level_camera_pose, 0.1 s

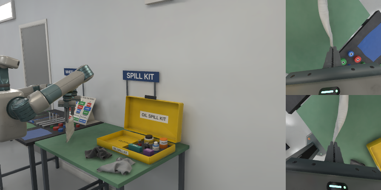R -612 497 1819, -9 100 -1, 99 9 11, 2. L -639 496 2069, -10 99 -1, -99 -10 -12, 2. Base. Camera 697, 0 16 99, 100 1 0
R347624705491600499599509511002 L340624767490599499401490488002 B500500500

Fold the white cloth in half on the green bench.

R338623707488599501599512493002 L342623769488599501401488506003
